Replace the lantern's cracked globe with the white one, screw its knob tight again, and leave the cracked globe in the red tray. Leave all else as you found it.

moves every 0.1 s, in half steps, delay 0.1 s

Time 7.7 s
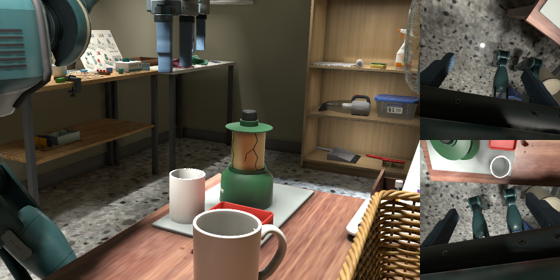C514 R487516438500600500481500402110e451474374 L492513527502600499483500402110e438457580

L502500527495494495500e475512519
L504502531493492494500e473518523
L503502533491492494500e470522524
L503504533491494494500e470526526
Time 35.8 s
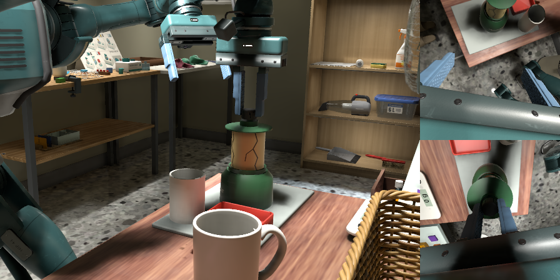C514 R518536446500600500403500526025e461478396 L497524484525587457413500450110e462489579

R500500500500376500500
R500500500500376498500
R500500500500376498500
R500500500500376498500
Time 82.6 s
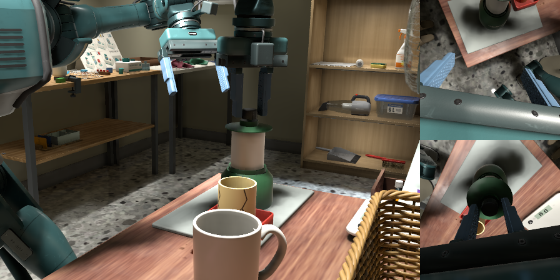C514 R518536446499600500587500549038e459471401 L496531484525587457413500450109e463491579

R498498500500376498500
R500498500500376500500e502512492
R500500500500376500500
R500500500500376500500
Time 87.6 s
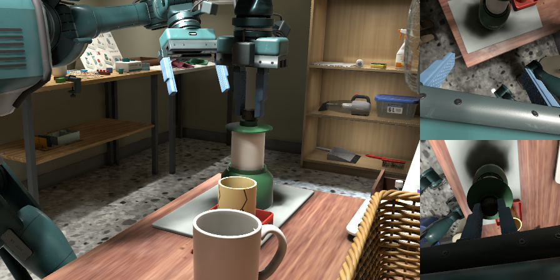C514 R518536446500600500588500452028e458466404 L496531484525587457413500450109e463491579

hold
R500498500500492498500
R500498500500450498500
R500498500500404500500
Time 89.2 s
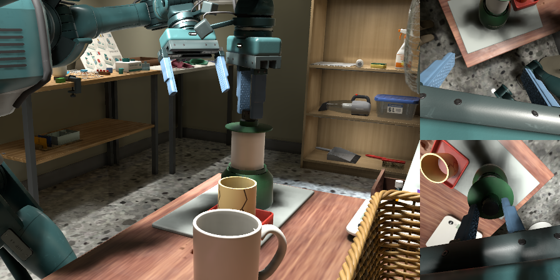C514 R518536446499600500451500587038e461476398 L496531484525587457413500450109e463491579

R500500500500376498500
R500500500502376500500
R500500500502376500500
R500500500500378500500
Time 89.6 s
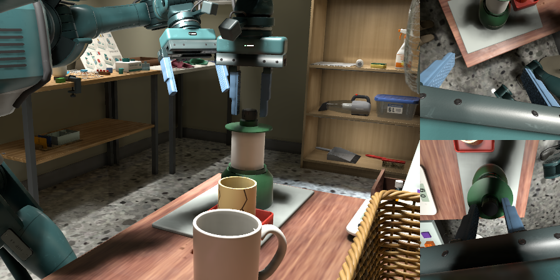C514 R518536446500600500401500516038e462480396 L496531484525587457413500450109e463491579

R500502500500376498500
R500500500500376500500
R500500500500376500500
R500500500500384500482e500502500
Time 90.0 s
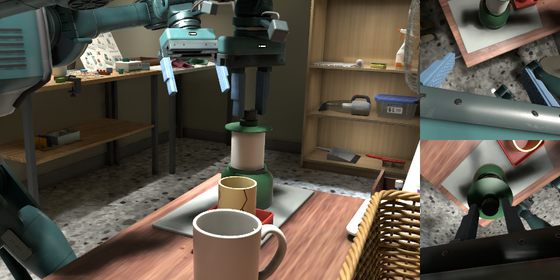C514 R518536445500600500425500434038e463483396 L496531484525587457413500450109e463491579

R500500500500426500500
R500500500500472500500
hold
R498500500500508500500
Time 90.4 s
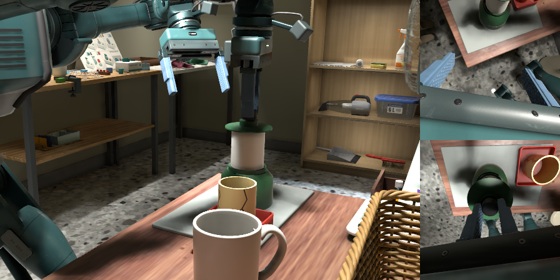C514 R518536446500600500471499404026e463483396 L496531484525587457413500450109e463491579

R498500500500550500500
R500500500500594500494
R500500500500620500500
R500500500500624500500
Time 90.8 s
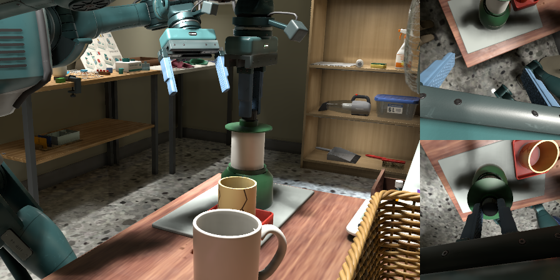C514 R518536446500600500441499419025e463482396 L496531484525587457413500450109e463491579

R500500500500624500500
R500500500500624500500
R500500500500624500500
R500500500500624500500e497482505
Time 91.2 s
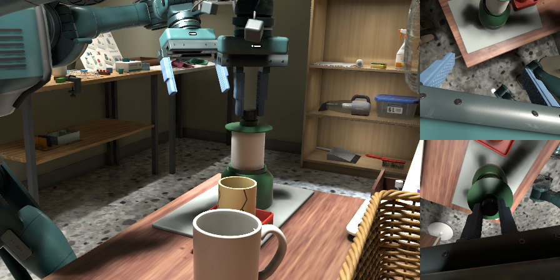C514 R518536446500600500400500495025e462481396 L496531484525587457413500450109e463491579

R500500500500624502500
R500500500500624502500
R500502500500624500500
R500502500500624500500
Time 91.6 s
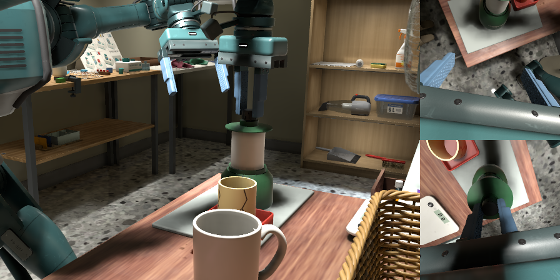C514 R518536446499600500434500575025e461478397 L496531484525587457413500450109e463491579

R502502500500624502500
R502502500500624502500e496482511
R502502500500624500500
R502502500498624500500
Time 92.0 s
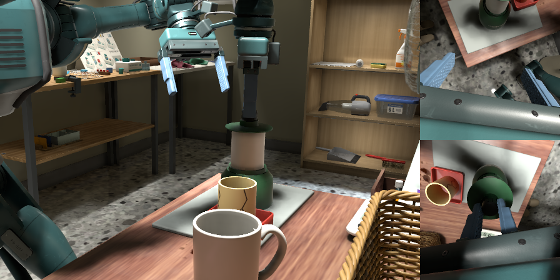C514 R518536446499600500517500599025e461475398 L496531484525587457413500450109e463491579

R502502498498624502500
R500502498498624502500
R500502498498624500500
R500502498498624500500
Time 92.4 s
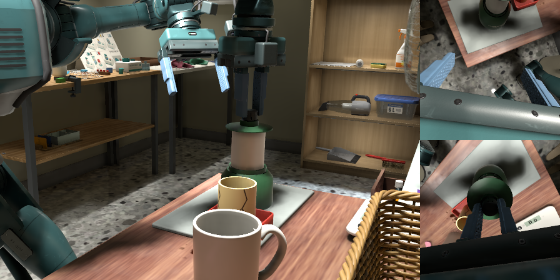C514 R518536446499600500587500549025e460471400 L496531484525587457413500450109e463491579

R500502500500624502500e492480519
R500502500500614502500
R500502500500574502500
hold
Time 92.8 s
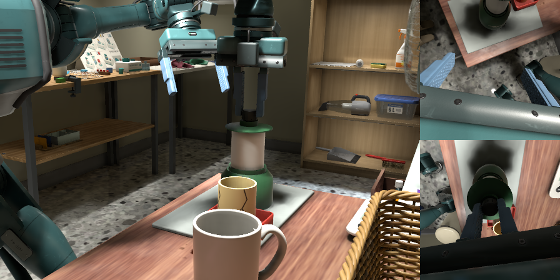C514 R518536446500600500593500464025e458467403 L496531484525587457413500450109e463491579

R500502500500506500500
hold
hold
R500502498500498500512
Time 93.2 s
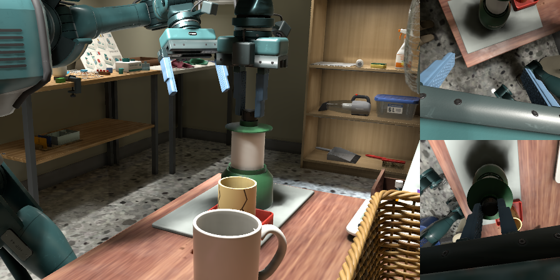C514 R518536446500600500588500452025e458467404 L496531484525587457413500450109e463491579

hold
R500500500
hold
R500498502500492500500
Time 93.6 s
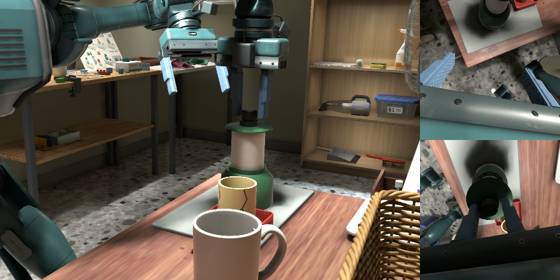C514 R518537445500600500588500453037e458467404 L496531484525587457413500450109e463491579

R500500500500452500500
R500500500500406500500
R500500500500382500500
R500498500500376500500
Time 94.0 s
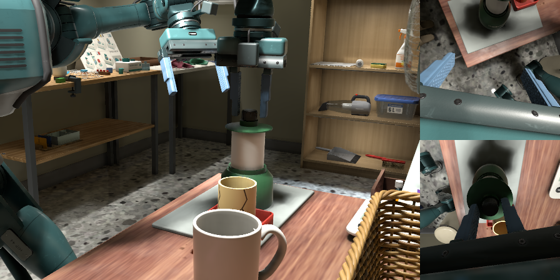C514 R518536446500600500599500485037e458468403 L496531484525587457413500450109e463491579

R500500498500376500500
R500500498500376500500
R500500500500376500500
R500500500502376500500
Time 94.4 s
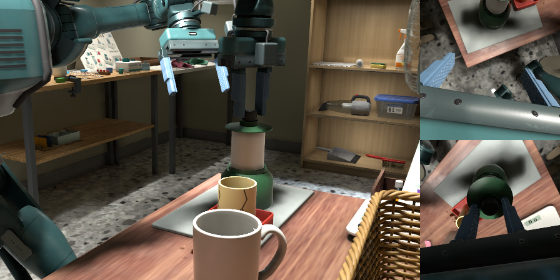C514 R518536446499600500574501567037e460472400 L496531484525587457413500450109e463491579

R500500500502376500500
R500500500500376498500e502508492
R500500500500376498500
R500500500500378500500
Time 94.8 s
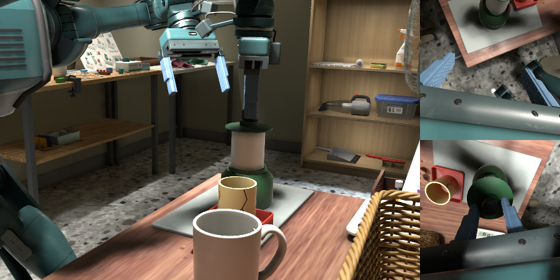C514 R518536446499600500493500600037e461476398 L496531484525587457413500450109e463491579

R500502500502376500500
R500500500502376500500
R500500500500376498500
R500500500500378498500
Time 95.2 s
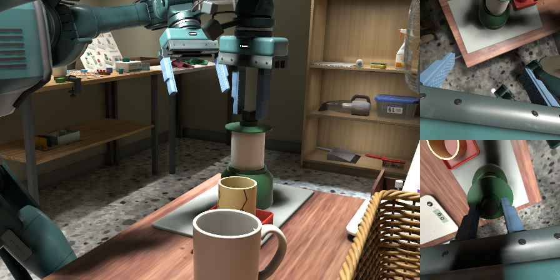C514 R518536446499600500418499557037e462479397 L496531484525587457413500450109e463491579

R500500500500376500500
R500500500500376500500e500506498
R500500500500376500500
R500500500500376500500
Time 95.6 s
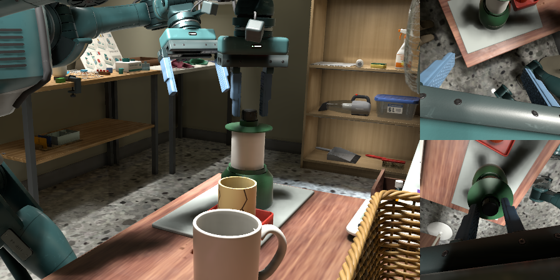C514 R518536446500600500404500473037e462481396 L496531484525587457413500450109e463491579

R500502500502376500500
R500502500500384500483
R500500500500426500500
hold
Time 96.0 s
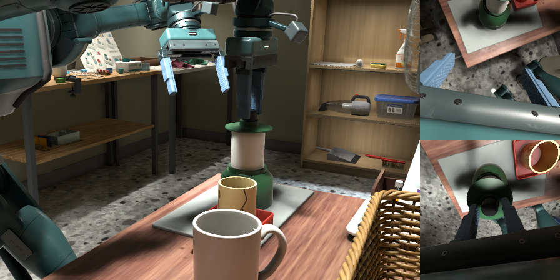C514 R518536445499600500459500409037e463484395 L496531484525587457413500450109e463491579

R500500500500496500500
hold
hold
R498500500500508500494
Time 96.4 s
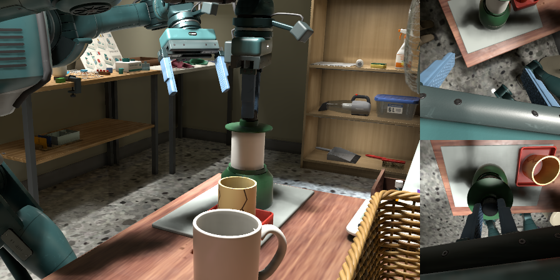C514 R518536446500600500472500404025e463484396 L496531484525587457413500450109e463491579

R498500500500550500500
R500500500500594500500
R500500500500618500500
R500500500500624500500e497484503
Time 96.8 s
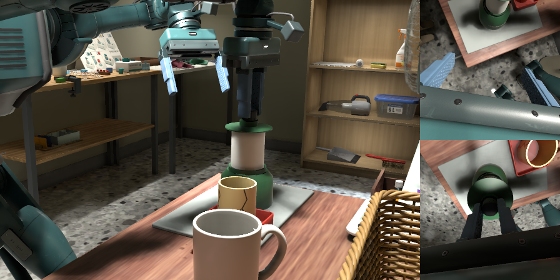C514 R518536446500600500441500419025e463483395 L496531484525587457413500450109e463491579

R500500500500624500500
R500500500500624500500
R500500500500624502500
R500500500500624502500
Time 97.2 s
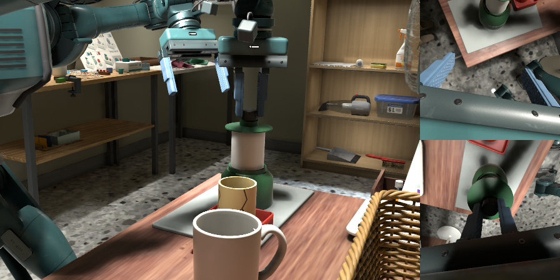C514 R518536446500600500400500506025e462481396 L496531484525587457413500450109e463491579

R500500500500624502500
R500500500500624500500e498482508
R500500500500624500500
R500500500500624502500
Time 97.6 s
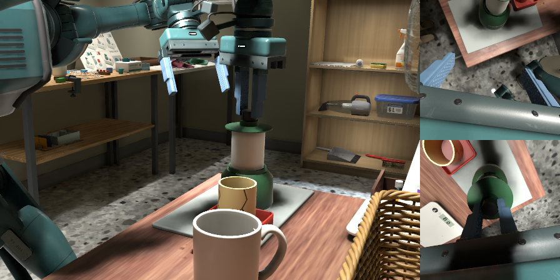C514 R518536446500600500434500575025e461478397 L496531484525587457413500450109e463491579

R502500500500624502500
R502500500500624500500
R500500500498624500500
R500500500498624500500e495478513
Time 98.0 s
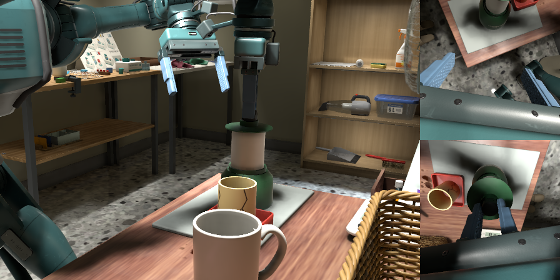C514 R518536446500600500527500596025e461475398 L496531484525587457413500450109e463491579

R500500500498624502500
R500500498500624502500
R500500498500624502500
R500500500500624502500
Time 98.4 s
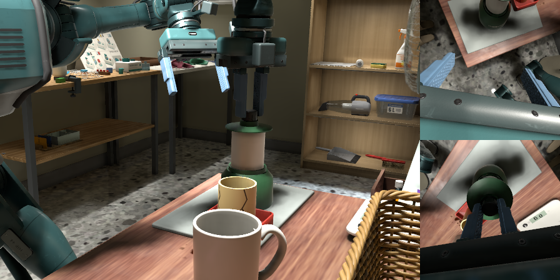C514 R518536446500600501592500539025e459471400 L496531484525587457413500450109e463491579

R500500500498624502500
R500500500500616502500
R500500500500574502500
R500500500500528500500
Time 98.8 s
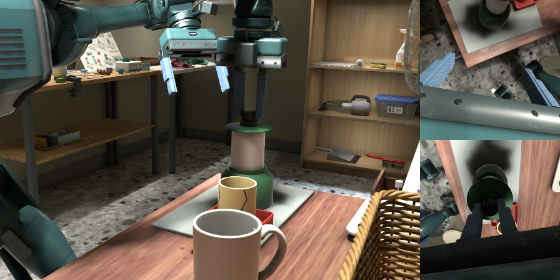C514 R518537446500600500590500457025e458468403 L496531484525587457413500450109e463491579

hold
hold
R500500500500500500512
hold
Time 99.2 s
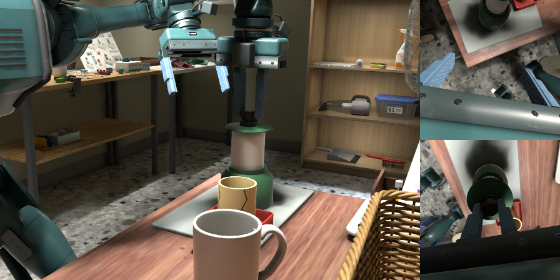C514 R518537446500600500588500452025e458468403 L496531484525587457413500450109e463491579

hold
hold
R500500500500492500500
R500500500500450500500
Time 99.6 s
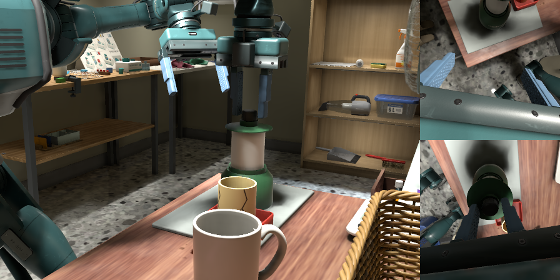C514 R518536446500600500588500453037e458468403 L496531484525587457413500450109e463491579

R500500500500408500500e504510493
R500500498500386500500
R500500500500380500500
R500500498500378500500
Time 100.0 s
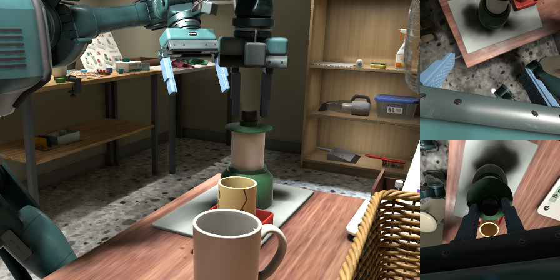C514 R518536446500600500599500516037e459469402 L496531484525587457413500450109e463491579

R500502500500378500500
R500500500500380500500
R500500500502380500500
R500500498502380498500
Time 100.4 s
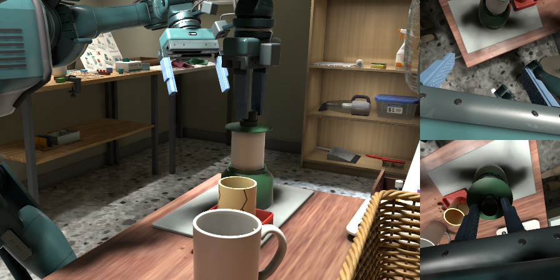C514 R518536446499600500551501586037e460474399 L496531484525587457413500450109e463491579

R500500500500380498500e502510492
R500500500500380498500
R500500502500380500500
R500502498500380500500
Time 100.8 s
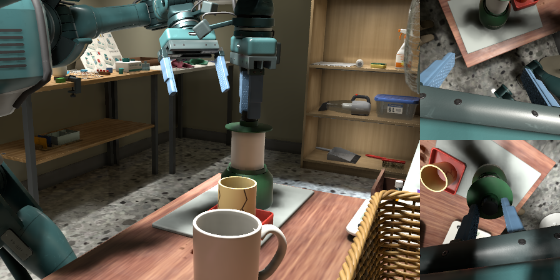C514 R518536446500600500478500597037e461476397 L496531484525587457413500450109e463491579

R500500500500380500500
R498500500500380500500
R500500500502378498500
R500500500502378498500e501506494
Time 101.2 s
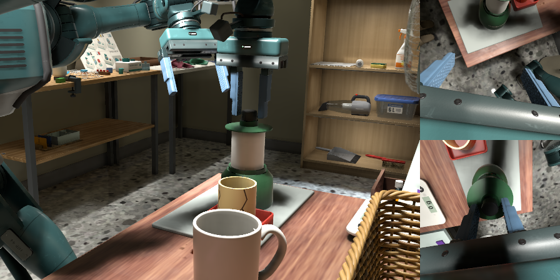C514 R518536446500600500407500536037e462480396 L496531484525587457413500450109e463491579

R500500500500380500500
R500500500500380500500
R500500500500380500500
R500500500500380498500
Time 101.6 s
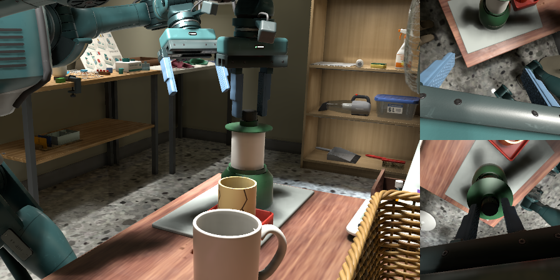C514 R518537446499600500413500452037e462482396 L496531484525587457413500450109e463491579

R500500500500380498500
R500500500500378500500
R500500500500380500500
R500500500500380500500
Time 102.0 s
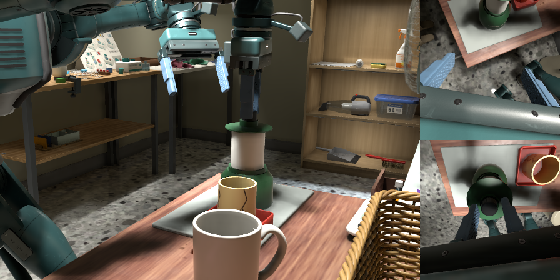C514 R518536445500600500470500405037e463484395 L496531484525587457413500450109e463491579

R500500500500386500477
R500500500500428500500
R500502500500472500500
hold
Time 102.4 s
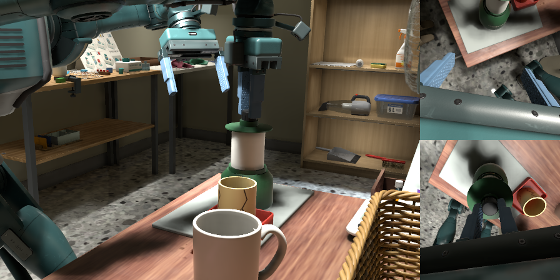C514 R518536446499600500544500410025e463486395 L496531484525587457413500450109e463491579

hold
hold
R500502500500548500500e498490500
R500502500500596500500
R500502500500620500500
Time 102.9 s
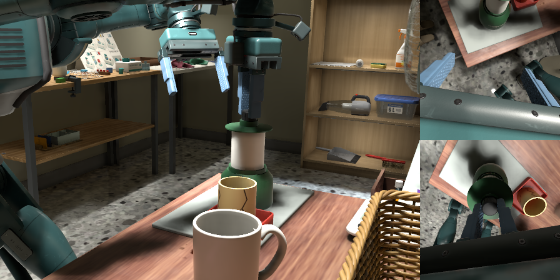C514 R518536446500600500533500406024e463485395 L496531484525587457413500450109e463491579

R500502498500620500500
R500502498500622502500
R500502498500622502500
R500502500500620502500
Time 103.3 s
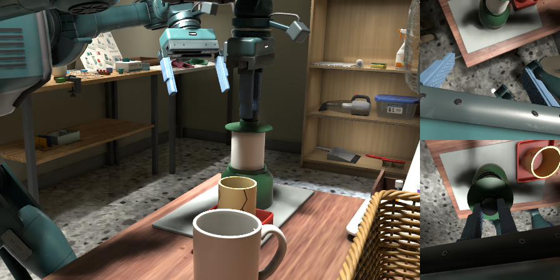C514 R518536446500600501449500414024e463484395 L496531484525587457413500450109e463491579

R500504500498620502500e497488505
R500504498498622502500
R500504498500622502500
R500504500500620502500
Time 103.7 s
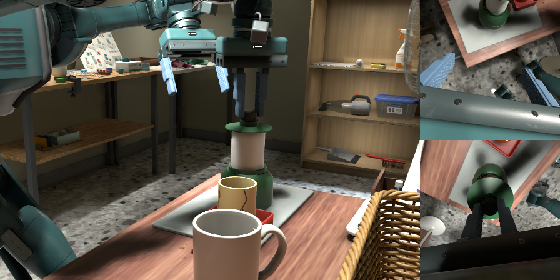C514 R518536446500600500401501483024e462481395 L496531484525587457413500450109e463491579

R500504500500620502500e496484507
R500504500500622502500
R500506500500622502500
R500506500502622502500
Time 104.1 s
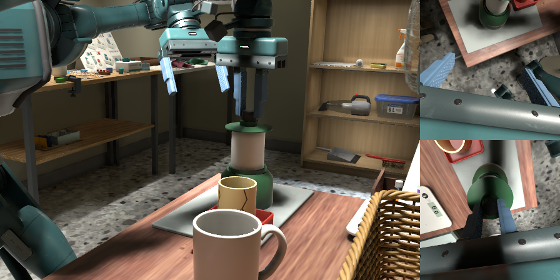C514 R518537446501600500424501565024e461478396 L496531484525587457413500450109e463491579

R500506500502620502500
R500506500502620502500
R500506500502622502500
R500506500500620502500
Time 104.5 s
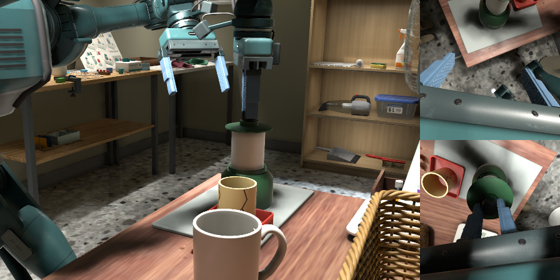C514 R518537446500600500500500600024e461476397 L496531484525587457413500450109e463491579

R500506500500620502500e496482511
R500506500500620500500
R500506500500620500500
R500506500500606502500
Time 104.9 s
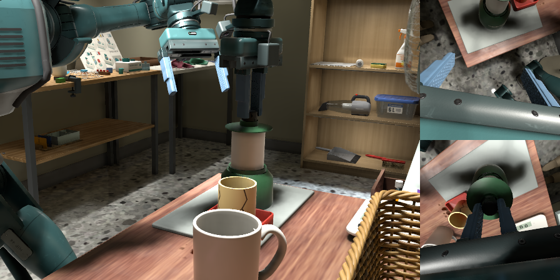C514 R518537446500600500577500564024e460472399 L496531484525587457413500450109e463491579

R500506500500590502500
R500506500500574500500
R500506500500562500500
R500506500500552502500
